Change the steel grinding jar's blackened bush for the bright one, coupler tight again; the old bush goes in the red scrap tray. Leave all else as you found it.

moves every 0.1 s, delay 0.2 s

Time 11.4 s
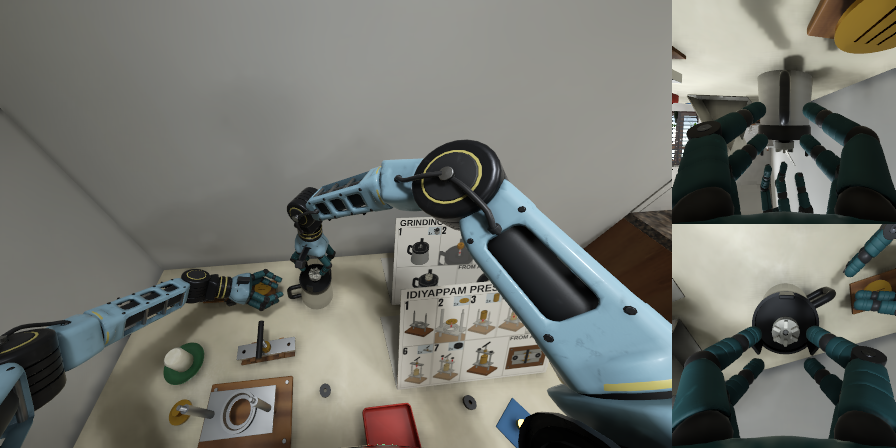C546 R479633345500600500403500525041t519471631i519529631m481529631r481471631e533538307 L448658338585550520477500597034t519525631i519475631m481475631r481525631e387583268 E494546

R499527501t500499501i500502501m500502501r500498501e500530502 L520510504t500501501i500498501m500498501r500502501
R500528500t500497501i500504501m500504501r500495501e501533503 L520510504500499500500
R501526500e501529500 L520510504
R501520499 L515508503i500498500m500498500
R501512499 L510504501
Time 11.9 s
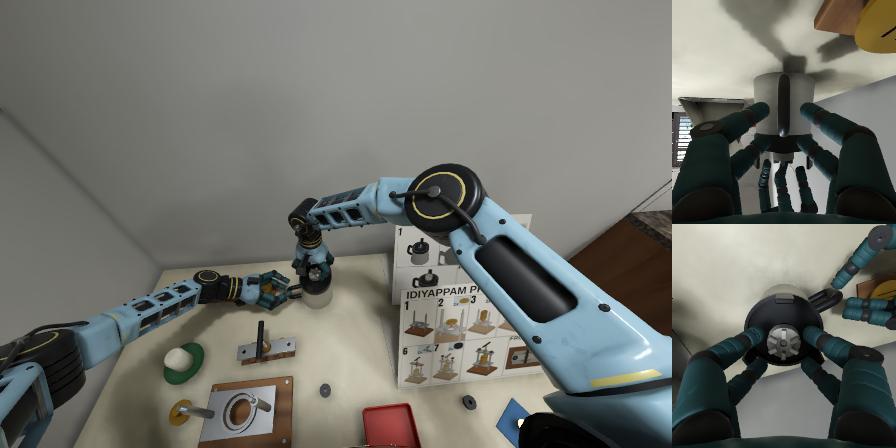C546 R478642346500600499403500525036t519474631i519526631m481526631r481474631e532546308 L454662340584550521476500597029t519523631i519478631m481478631r481522631e391587269 E494546

R501505498
hold
Rt500511500i500489500m500490500r500511500 Lt500494500i500505500m500505500r500495500
Rt500508498i500488497m500489497r500512497
Rt500520492i500471488m500471488r500529488 Lt500494500i500505500m500505500r500494500
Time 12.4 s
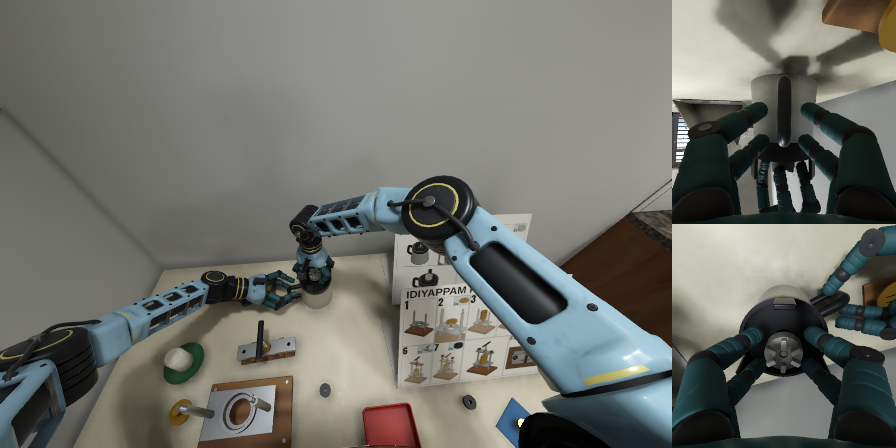C546 R478646346500600500403500525037t519474631i519526631m481526631r481474631e532551308 L457663341584550521475500597030t519523631i519477631m481477631r481523631e393588271 E494546

Rt500529485i500459475m500459475r500541474 Lt500494500i500505500m500505500r500494500
Ri500463476r500539474 Lt500494500i500505500m500505500r500495500
Rt500518492i500472485m500471485r500531483 Lt500494500i500505500m500505500r500495500
Rt499516493i500473486m500473486r500529484 Lt500494500i500505500m500505500r500495500
Ri500473485m500473485 Lt500499500i500501500m500500499r500495500
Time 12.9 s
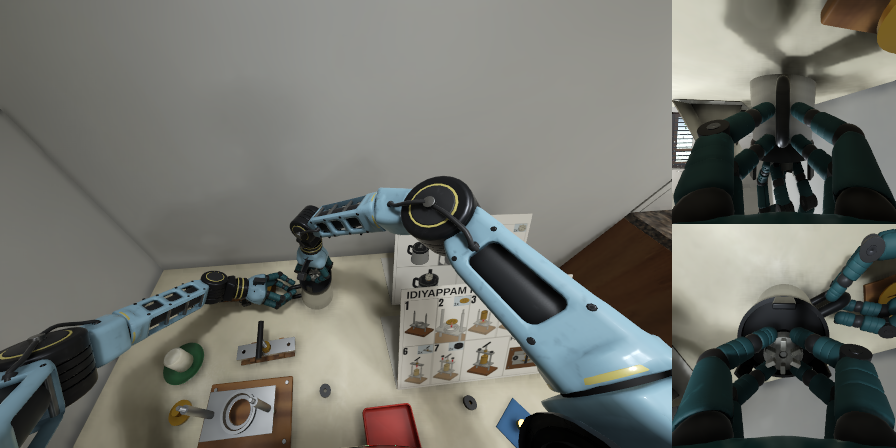C546 R478647345500600500403500525011t519487628i519513628m481513628r481485629e532551308 L457663340584550521475500597013t519513632i519484631m481484631r481515631e393588270 E494546

Lr500497500
Lt500486493i500519491m500520491r500482491
Lt500474485i500536478m500536479r500467478
Lt500468478i500545465m500545466r500458465
Lt500469479
Rt499516493i500474485m500474485r500529484 Lt500470480i500543466
